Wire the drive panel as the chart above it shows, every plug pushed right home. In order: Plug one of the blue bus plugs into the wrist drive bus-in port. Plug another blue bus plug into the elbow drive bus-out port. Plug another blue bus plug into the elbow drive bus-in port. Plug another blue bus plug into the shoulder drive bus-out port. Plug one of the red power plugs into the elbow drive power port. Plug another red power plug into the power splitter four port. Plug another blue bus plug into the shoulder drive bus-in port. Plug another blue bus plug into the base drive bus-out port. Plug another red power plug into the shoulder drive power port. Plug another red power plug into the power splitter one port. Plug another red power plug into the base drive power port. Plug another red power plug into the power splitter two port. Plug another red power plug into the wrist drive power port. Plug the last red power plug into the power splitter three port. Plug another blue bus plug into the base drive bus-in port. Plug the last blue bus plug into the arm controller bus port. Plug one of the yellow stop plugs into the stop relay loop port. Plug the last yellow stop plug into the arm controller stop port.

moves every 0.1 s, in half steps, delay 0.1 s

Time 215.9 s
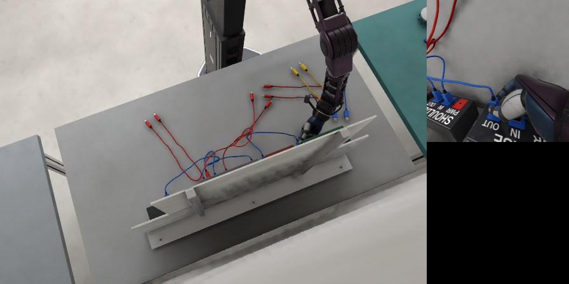C572 R580791344451505413495600508001t514530604i514550606m506538552r491536547l482535543e591703394

R508496485504500516500i506468481
R509496482505500518500
R510496479506498520500
R511494477507498519500
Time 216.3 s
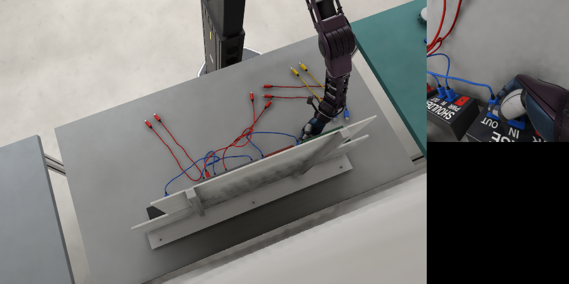C572 R581791342450502414485598511001t517531604i514550606m506538552r491536547l482535543e592707395

R511494477505500513500t498529484
R509494478502500508500
R507494478500498504500t498528485
R506496481498498501500
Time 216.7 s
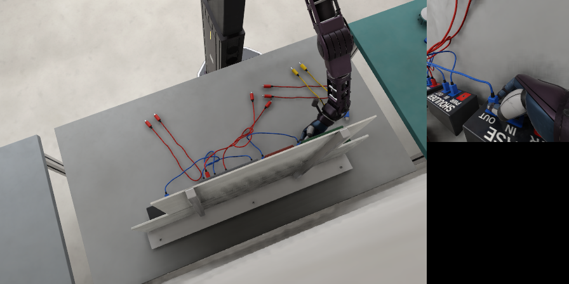C572 R582791341449501414477596515000t520532603i514551606m506538552r491536547l482535543e592710397

R502496490492496488500
R497498499488496477500
R495498503487498475500
R495498507489500479500
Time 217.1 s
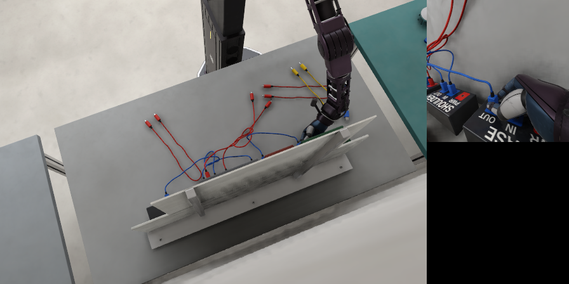C572 R582791341451502413485598510000t520532603i514551606m506538552r491536547l482535543e592706395

hold
R497500504497498495500t500529485
Rt500526487i506470484
Rt501529484i507467481
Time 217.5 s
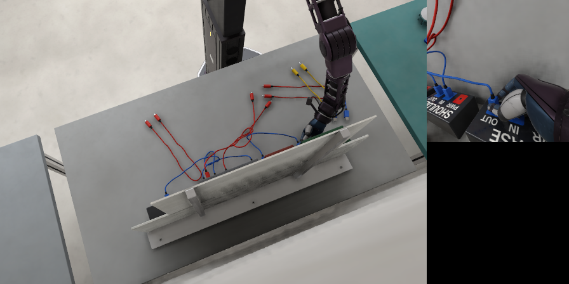C572 R582791341451502413492599507000t518531603i513551606m506538552r491536547l482535543e591704394

Rt501530484
R499498503t500516494i503482493
R500498504t499500500i501500500
Rt500498500i500502500
Rt500496500i500504500
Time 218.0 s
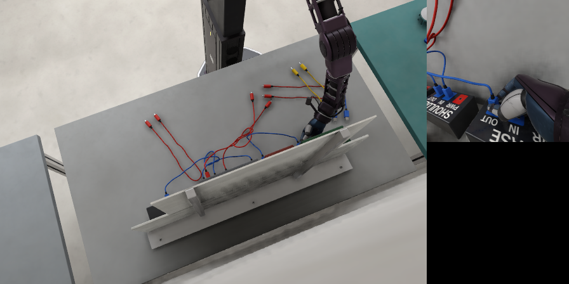C572 R582791342451502413492599507001t518530604i513551606m506538552r491536547l482535543e591704394

Rt499491500i500508499m500500502r500500501l500500501
Rt497490500m500499506r500497503l501497503
Rt496493500i500505499m500500505r500499504l500499503
Ri499501500m500500505r500498506l501498505
